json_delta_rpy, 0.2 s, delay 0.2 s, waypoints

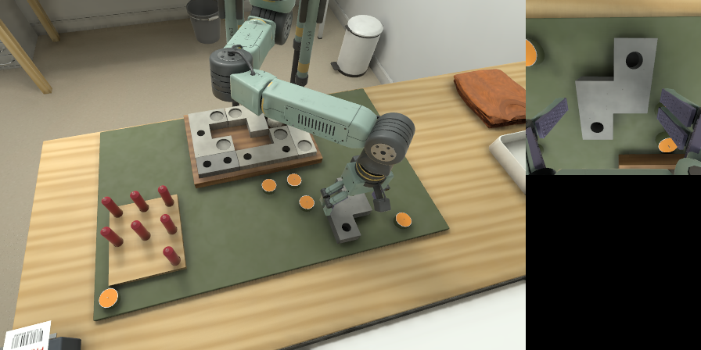R 771 213 57, 0 0 -100, 27 -96 0, 120. Base. Camera 1104 -6 701, -53 0 -85, -4 100 3

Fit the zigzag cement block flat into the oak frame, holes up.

{"arm": {"position": {"x": 0.3, "y": 0.0, "z": -16.5}, "rotation": {"roll": 0.2, "pitch": 0.3, "yaw": -0.2}, "grip": 0.79}, "base": {"forward": -0.7, "left": -0.1, "turn_left": 0.0}}
